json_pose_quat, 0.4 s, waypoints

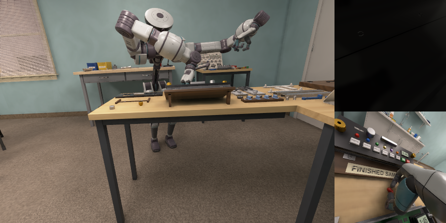R 759 -15 760, 3 -4 -100, 65 -76 5, 8, tips 24 38 133, 26 79 135, 9 54 93. L 522 569 1018, -1 0 -100, 38 93 -1, 11, tips 24 -36 133, 26 -81 135, 9 -54 93. Base. Camera 1579 -406 969, -91 28 -31, 31 95 -5
{"right": {"position": [0.759, -0.015, 0.760], "rotation": [0.024, 0.938, 0.345, 0.008], "gripper": 0.008, "thumb": [0.024, 0.038, 0.133], "index": [0.026, 0.079, 0.135], "middle": [0.009, 0.054, 0.093]}, "left": {"position": [0.522, 0.569, 1.018], "rotation": [0.002, -0.191, -0.982, 0.003], "gripper": 0.011, "thumb": [0.024, -0.036, 0.133], "index": [0.026, -0.081, 0.135], "middle": [0.009, -0.054, 0.093]}, "base": [0.000, 0.000, 0.000]}

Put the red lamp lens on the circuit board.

{"right": {"rotation": [0.025, 0.938, 0.346, 0.007], "gripper": 0.002, "thumb": [0.024, 0.042, 0.133], "index": [0.026, 0.074, 0.135]}, "left": {"position": [0.522, 0.569, 1.019], "thumb": [0.025, -0.036, 0.133], "middle": [0.009, -0.054, 0.091]}}
